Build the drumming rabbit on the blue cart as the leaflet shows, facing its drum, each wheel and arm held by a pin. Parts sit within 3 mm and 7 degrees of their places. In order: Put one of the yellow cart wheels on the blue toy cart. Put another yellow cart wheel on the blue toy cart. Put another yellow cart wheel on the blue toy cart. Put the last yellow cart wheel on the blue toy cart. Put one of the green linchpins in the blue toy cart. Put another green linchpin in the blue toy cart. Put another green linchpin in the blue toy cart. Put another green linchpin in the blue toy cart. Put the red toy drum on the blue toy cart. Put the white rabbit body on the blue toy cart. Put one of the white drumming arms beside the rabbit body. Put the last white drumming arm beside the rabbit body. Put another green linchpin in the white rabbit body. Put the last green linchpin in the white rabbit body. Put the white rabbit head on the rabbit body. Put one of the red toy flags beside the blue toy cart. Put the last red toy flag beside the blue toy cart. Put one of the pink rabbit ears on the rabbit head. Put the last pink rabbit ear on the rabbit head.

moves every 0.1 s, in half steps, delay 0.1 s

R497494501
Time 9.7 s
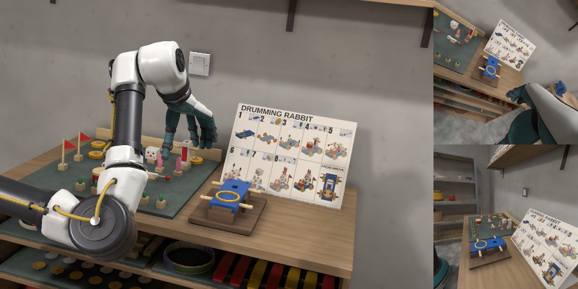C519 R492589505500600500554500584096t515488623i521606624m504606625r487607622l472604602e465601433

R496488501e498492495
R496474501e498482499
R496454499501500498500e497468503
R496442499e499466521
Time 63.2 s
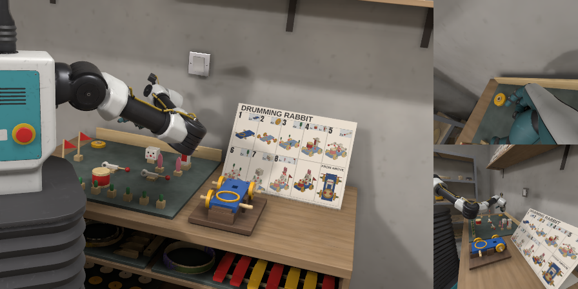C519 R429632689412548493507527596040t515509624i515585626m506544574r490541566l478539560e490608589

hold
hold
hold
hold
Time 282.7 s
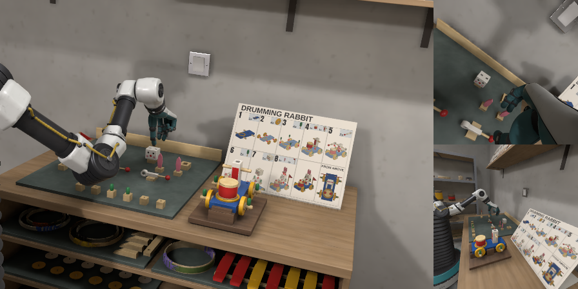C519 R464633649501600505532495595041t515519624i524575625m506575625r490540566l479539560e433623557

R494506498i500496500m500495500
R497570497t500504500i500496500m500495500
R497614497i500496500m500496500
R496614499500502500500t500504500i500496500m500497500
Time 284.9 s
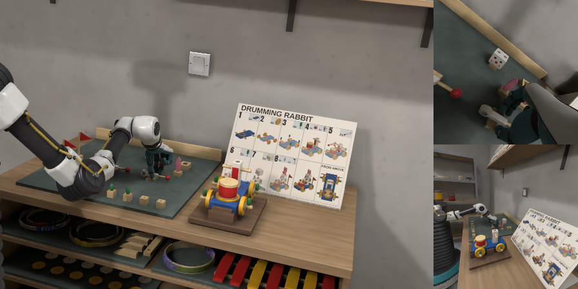C519 R463663648501600504533496594023t515528625i523566626m506566625r490540566l478539560e425633551

Rt500506500i500494500m500494500
Rt500505500i500494500m500494500
Rt500505500i500494500m500494500
Rt500500499m500499500
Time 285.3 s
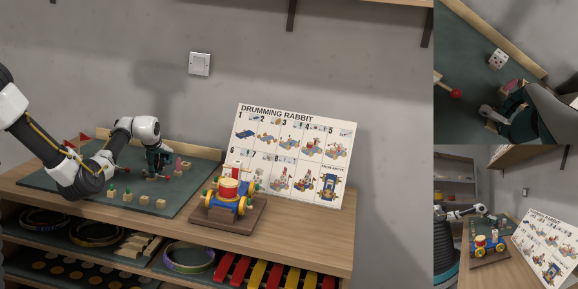C519 R463663648501600504533496594010t515534625i524559626m506559626r490540566l478539560e425633551

Rt501507497i499496498m500497498l501500499
Rt501514495i499494497m499495497r500500497l501500497
Rt502520493i499493496m499492496
Rt502518494r500500497
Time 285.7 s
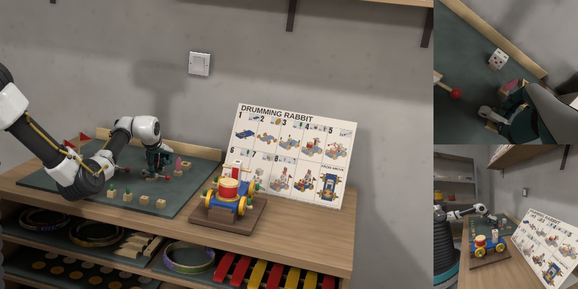C519 R463663648501600504533496594007t515535624i524557626m506558625r490540564l479539558e425633551

Ri498492497r500500497l500500498
Rl501500498
Rr500500497l501500498
Rr500500497l500501498
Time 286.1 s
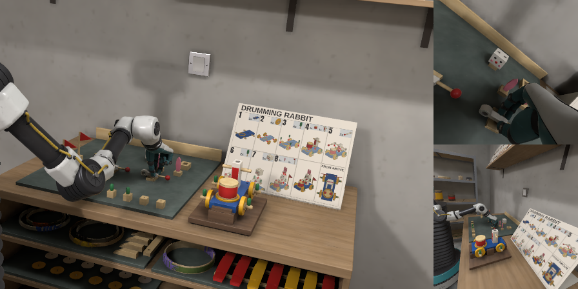C519 R463663648501600504533496594007t515536624i524557625m506558625r490540561l479540555e425633551

R499484496500502500500
R503462492500506500500r500501497l500500498
R514454486501514498500l500501498
R526466475500526500500
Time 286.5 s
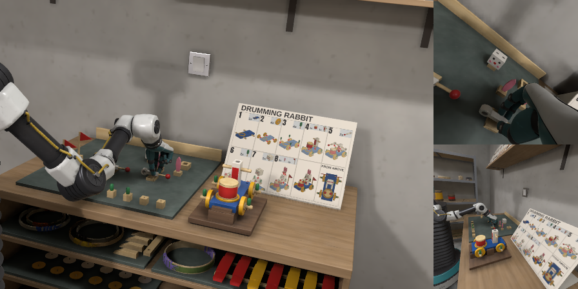C519 R464660648501600504535496593007t515536624i524557625m506558625r490540558l479540553e427632550

R536486466500536500500
R539494463498540499500r499501499l500501499
R539492463498540499500
R539488463498540499500
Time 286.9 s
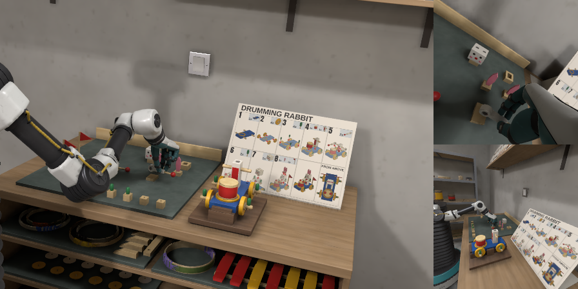C519 R471657642502600504556496583007t515536624i524557625m506558625r490541556l478542551e429631547

R539482463498540499500r500502499
R539474463498540499500
R539466463498542499500
R539462463498540499500
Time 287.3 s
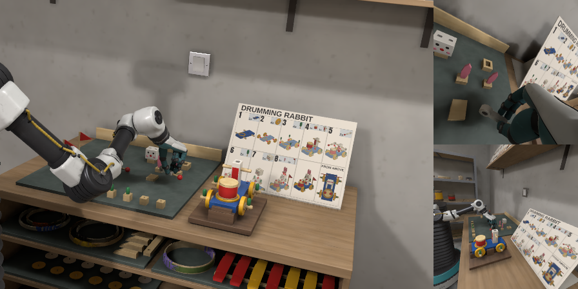C519 R479654634503600502576497564007t515536624i524557625m506558625r490543556l478542551e432629545

R539456463498540499500
R539452463498540499500
R539450463498540499500
R539452463498540499500
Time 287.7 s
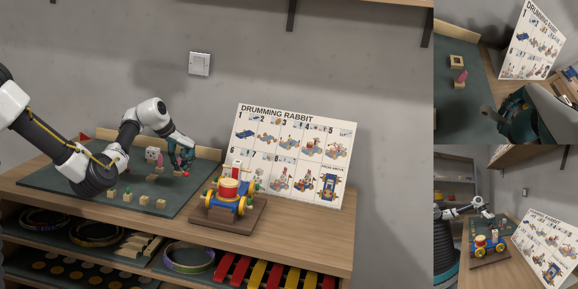C519 R487646627503600500591497541007t515536624i524557625m506558625r490543556l478542551e436625546

R539456463498540499500
R539462463498540499500
R539470463498540499500
R539476463498540499500
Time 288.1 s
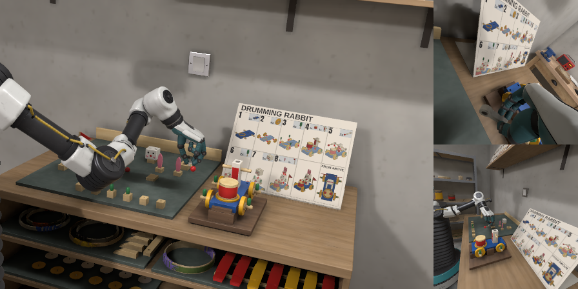C519 R496638620503600499599497515007t515536624i524557625m506558625r490543556l478542551e439621549

R539482463498540499500
R539488463498540499500
R539492463498540499500
R537496462498540499500
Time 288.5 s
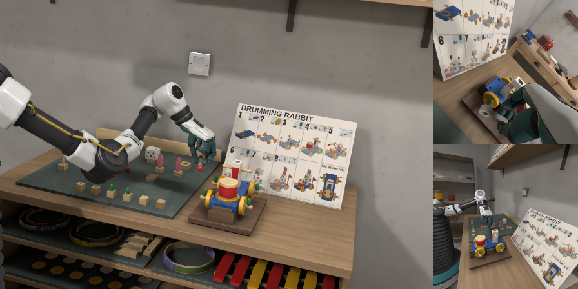C519 R504636613502600497599497488007t515536624i524557625m506558625r490543556l478542551e440618552

R540496465499536497500
R542496471501526498500
R533496478500514500500
R517496487
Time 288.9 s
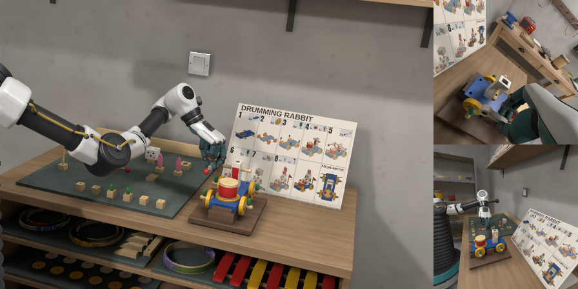C519 R512636607502600496594497467007t515536624i524557625m506558625r490543556l478542551e441614556

hold
hold
hold
R504496495499500496500
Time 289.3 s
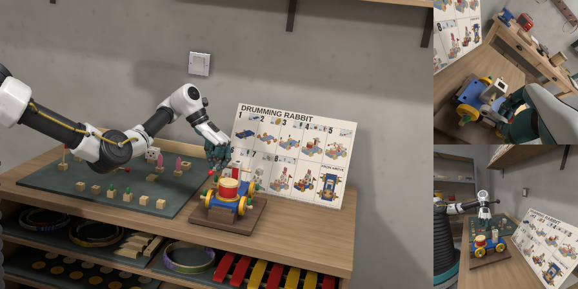C519 R514636606501600496594497466007t515536624i524557625m506558625r490543556l478542551e441614556

R511496493500498494500
R519496490500498494500
R521496488
R528496487501500498500
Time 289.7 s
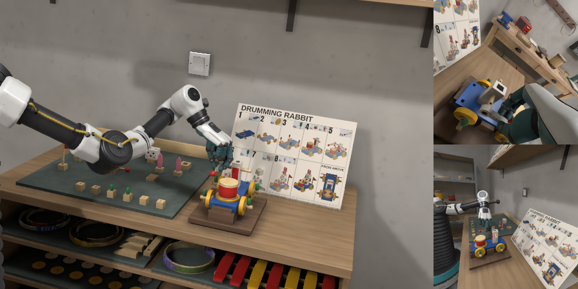C519 R517636605505600496594494467007t515536624i524557625m506558625r490543556l478542551e442613555

R529496489
R523496489503500497500
R512496491505500498500
R502496494505500498500
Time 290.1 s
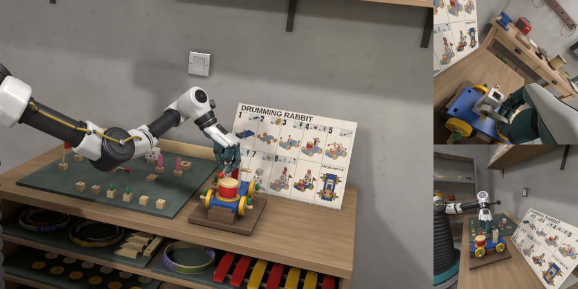C519 R522636603506600497594494467007t515536624i524557625m506558625r490543556l478542551e443611554

hold
hold
hold
Rt501513496i499493498m500494497
